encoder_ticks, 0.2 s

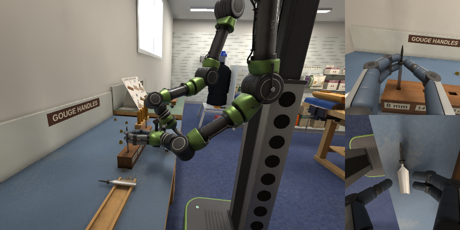R joints -36 12 64 26 -110 39, 357 41 811, -4 0 -100, 100 -2 -4, 38, tips 0 -28 129, 12 27 130, -12 27 130. L joints 12 -15 70 116 -60 -43, 502 199 916, 100 2 3, 2 -100 0, 5, tips 0 11 145, 12 -12 146, -12 -12 146. Torso joints 764. Base. Camera 272 802 1185, 8 -96 -28, -99 -10 4
1635,2186,2782,2341,793,2492,38,0,-28,129,12,27,130,-12,27,130,2190,1878,2848,3366,1367,1555,5,0,11,145,12,-12,146,-12,-12,146,764,0,0,2048

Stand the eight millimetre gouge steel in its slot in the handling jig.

1635,2186,2782,2341,793,2492,38,0,-28,129,12,27,130,-12,27,130,2190,1888,2822,3373,1360,1539,0,0,2,142,12,-5,144,-12,-4,143,764,0,0,2048
